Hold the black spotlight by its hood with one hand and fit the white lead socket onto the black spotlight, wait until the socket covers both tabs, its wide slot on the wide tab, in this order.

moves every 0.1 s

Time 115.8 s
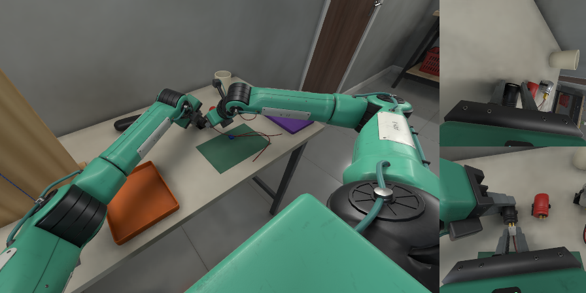C544 R488618400457579544572500570016e602574351 L476619412522574564555436554034e429587290

R497498501
R496499502
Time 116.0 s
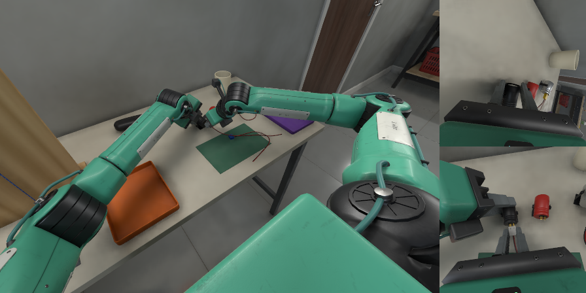C544 R488618401457579544572500570016e602574352 L476619412522573564555436554034e429587291

R496499503
R495499504
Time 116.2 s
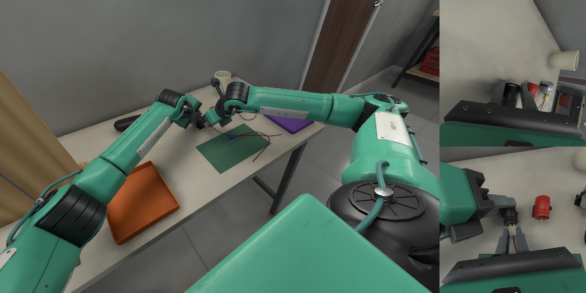C544 R487618401457579544572500570016e601574352 L476619412521573565555436554034e429587291

R500499499 L500499498500500500500
hold
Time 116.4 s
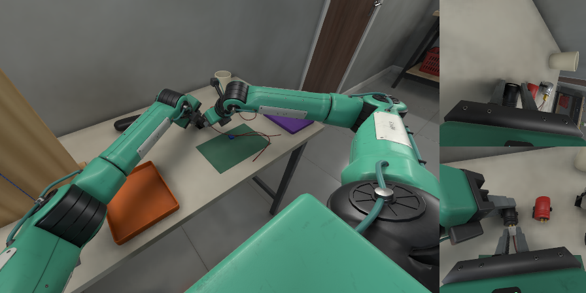C544 R487618401457579544572500570016e601574352 L476619412521573565555436554034e429587290

hold
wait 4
R499499500
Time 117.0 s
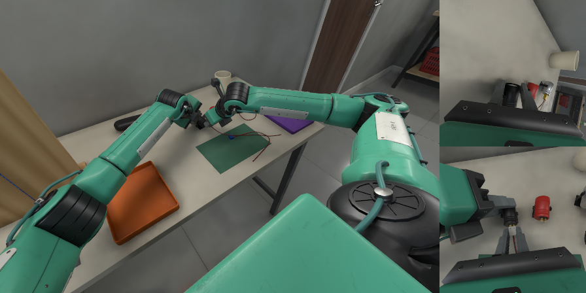C544 R487618401457578545572500570016e601574352 L476619412521573564555436554034e429587290

R497499502
R496499504
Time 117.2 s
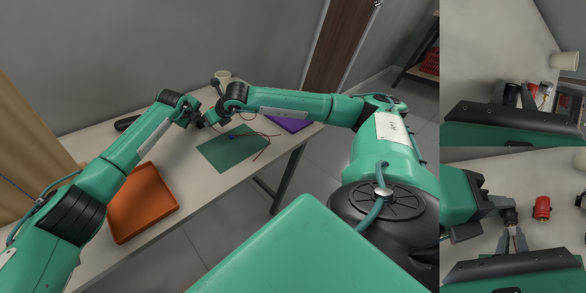C544 R487618401457579544572500570016e601575352 L475619413521573565555436554034e428587291

R495499505
R495499505
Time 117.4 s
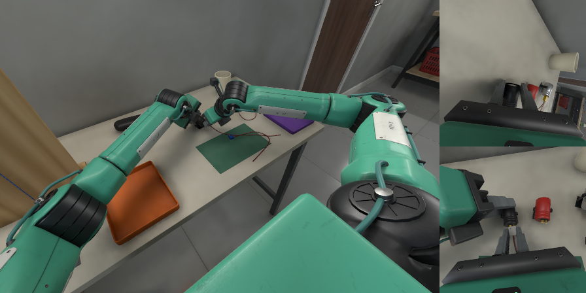C544 R486618402457579544572500570016e600575353 L475620413520573565555436555034e429586291

R494499505501500501500
R493499506
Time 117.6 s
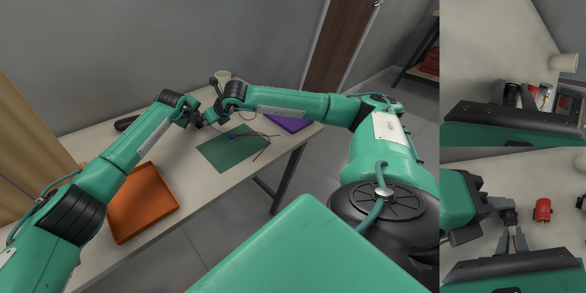C544 R486618403457579544572500570016e599575353 L474620413520573565555436555034e429586291

R493499507
R493499507
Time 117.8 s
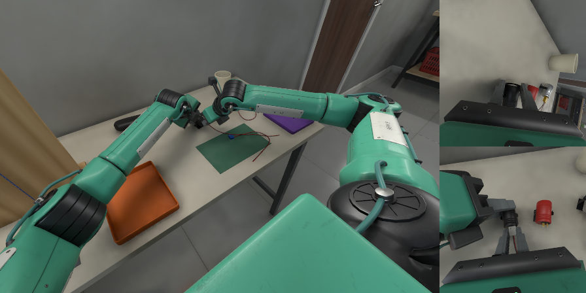C544 R485618403457579543571500570016e599575354 L474619413520573565555436554034e428586291

R493499508
R500499499500500500500 L500499498500500500500
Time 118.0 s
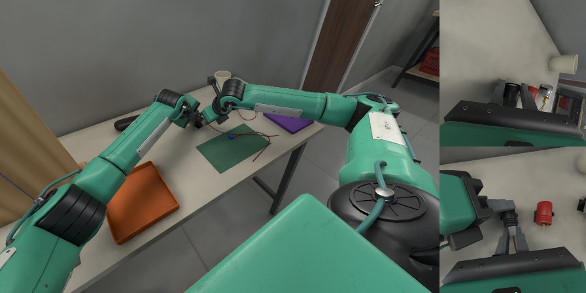C544 R484618404457580543571500570016e598576354 L473620414519573566555436555034e428586291

R501499498501500501500 L501499498
hold
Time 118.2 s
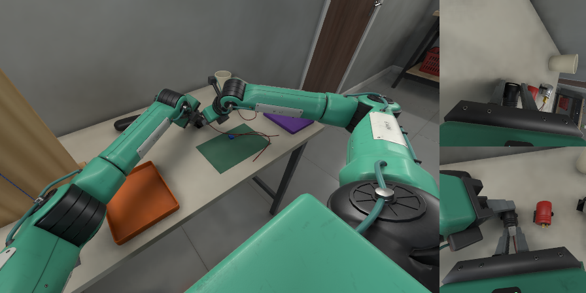C544 R485618404457579543571500570016e599575354 L474619413519573566555436554034e428586290

hold
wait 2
R501499498501501501500
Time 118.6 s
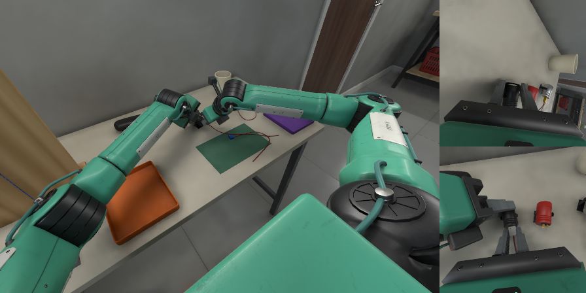C544 R485618404457579544571500570016e599575354 L474619413520573566555436554034e428586290

R502500497
hold
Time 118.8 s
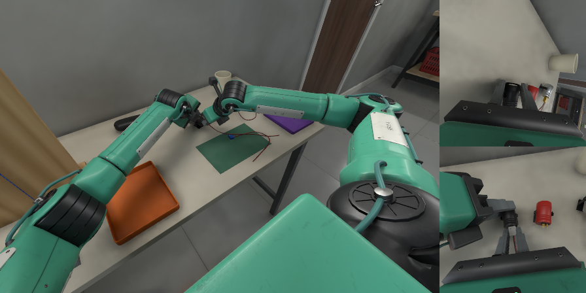C544 R485618403456578545572500570016e599575353 L474619413520573565555436554034e428586290

hold
hold
R500499499500500500500
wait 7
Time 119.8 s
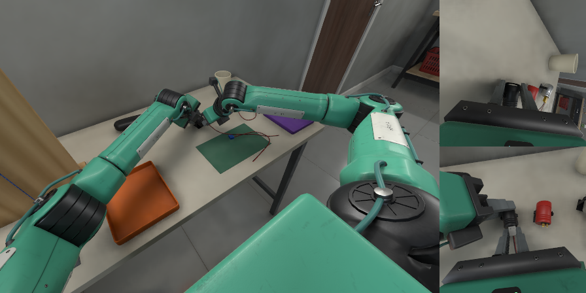C544 R485618403456578545572500570016e599576353 L474619413520573565555436554034e428586291

R500499499500500500516 L499499499500500500512
hold
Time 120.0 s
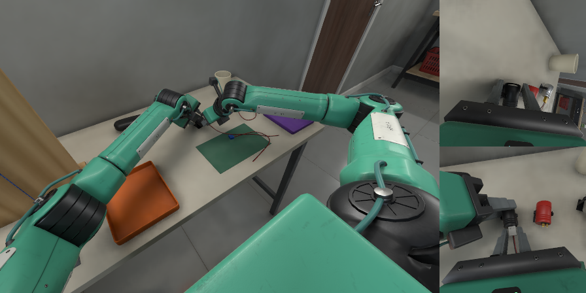C544 R485618403456578545572500570031e599575353 L474620413520573565555437555046e428586291

hold
hold
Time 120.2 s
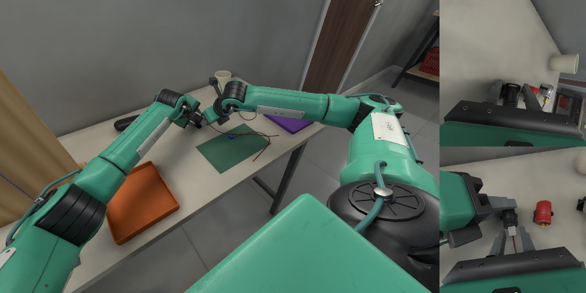C544 R485618403456578545572501570032e599575353 L474620413520573565555437555046e429586290

R501497497 L500496497
R505491493500500499500 L498491492
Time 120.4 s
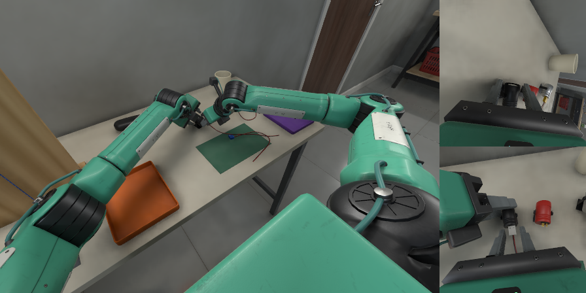C544 R486618403456578545572500570032e600575353 L474619413520573565555437554046e428586290

R510484488 L496485485
R514476483 L494478479
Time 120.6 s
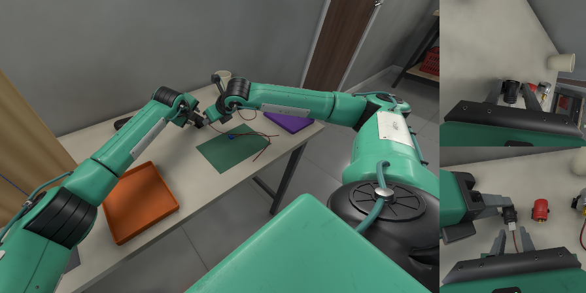C544 R488614400457578544572500570032e602574352 L473615409519573565555437555046e424587289

R518471480 L493473475
R518469479 L493471474
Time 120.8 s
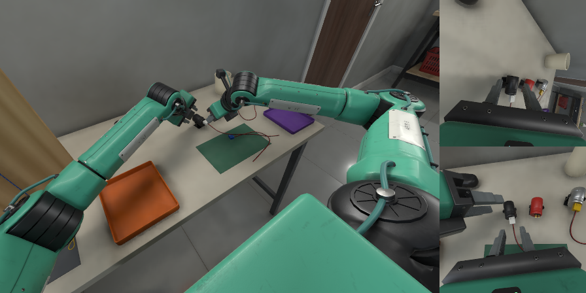C544 R492607396457578545572500570032e606571349 L471609404519573566555436554046e418587288

R518470479 L493472474
R516473482 L493475477
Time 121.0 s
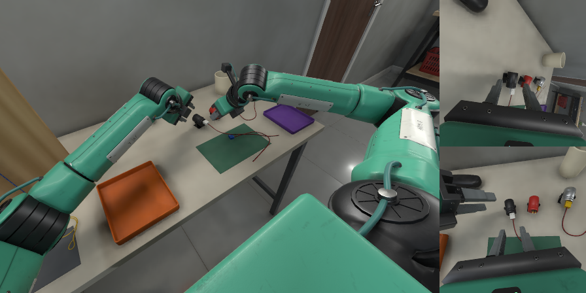C544 R496601392457578545572500570032e610567347 L469603399519573566555436554046e412587286

R513479485 L495479481
R507488491 L498488489
